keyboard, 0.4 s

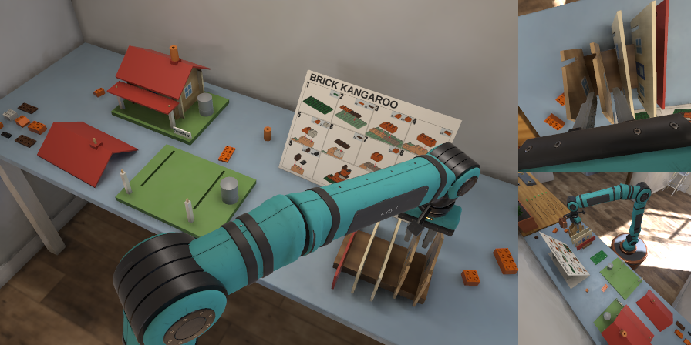R 350 826 556, 0 100 0, -90 0 44, 28. Base. Camera 977, 0 74 68, 100 0 0

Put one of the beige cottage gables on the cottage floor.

> f1 x28
